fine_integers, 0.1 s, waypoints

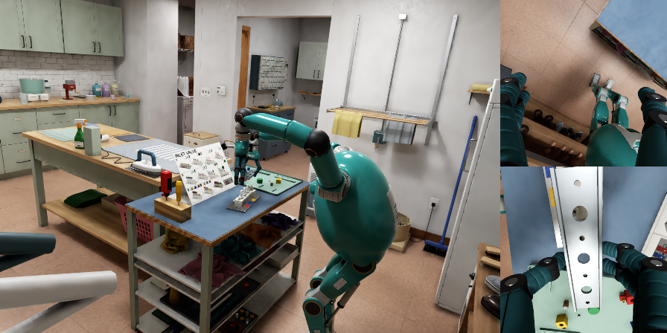R 569 -157 965, 0 0 -100, 100 2 0, 36, tips 0 -27 145, 12 26 146, -12 27 146. L 398 425 1156, 0 0 -100, 35 -94 0, 126, tips 0 75 145, 12 -74 147, -12 -74 147. Base. Camera -93 1633 1597, 33 -90 -29, -93 -37 7
56911,-15676,96510,21978,22424,-34,3621,0,-2674,14500,1151,2629,14620,-1152,2685,14647,39789,42537,115628,30883,5534,19,12610,0,7514,14545,1151,-7408,14654,-1151,-7408,14653,0,0,0

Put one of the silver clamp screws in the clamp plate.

56087,-8551,96340,21876,22558,-158,2180,0,-688,13755,1151,1076,14161,-1151,1037,14183,39776,42542,115582,30857,5439,38,12610,0,7514,14545,1151,-7409,14653,-1151,-7409,14653,-3,-43,-3
